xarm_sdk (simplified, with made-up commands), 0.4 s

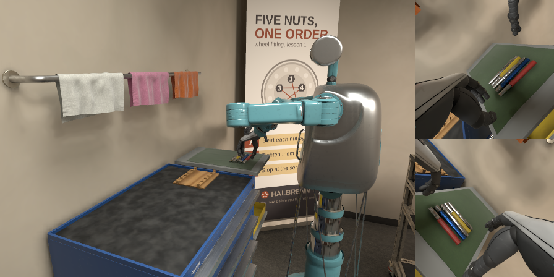R 411 -155 1060, 6 1 -100, 99 16 6, 96, tips 15 -12 123, 21 106 124, 4 106 125. L 389 47 1022, 2 -1 -100, -100 5 -2, 31, tips 15 -24 124, 21 -70 125, 4 -71 125. Base. Camera -27 1288 1439, 44 -86 -24, -89 -46 -1
right.set_servo_cartesian([411.4, -155.0, 1059.8, 176.7, 0.0, 99.4])
right.set_gripper_position(850)
right.move_thumb(15.1, -12.1, 123.1)
right.move_index(21.2, 105.7, 124.2)
right.move_middle(4.1, 106.4, 125.3)
left.set_servo_cartesian([388.9, 46.9, 1022.0, -178.6, -0.4, -92.6])
left.set_gripper_position(279)
left.move_thumb(15.1, -23.7, 124.1)
left.move_index(21.2, -69.9, 125.2)
left.move_middle(3.8, -70.6, 125.3)
base.move(0.0, 0.0, 0.0)

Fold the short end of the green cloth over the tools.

right.set_servo_cartesian([403.0, -159.5, 1052.8, 178.7, -0.2, 97.9])
right.move_thumb(15.0, -12.0, 123.1)
right.move_index(21.2, 105.6, 124.3)
right.move_middle(4.0, 106.3, 125.3)
left.set_servo_cartesian([388.9, 47.0, 1021.7, -178.7, -0.4, -92.6])
left.move_thumb(15.3, -23.7, 124.1)
left.move_index(21.2, -69.9, 125.1)
left.move_middle(3.9, -70.6, 124.6)
base.move(-0.1, 0.2, 0.0)
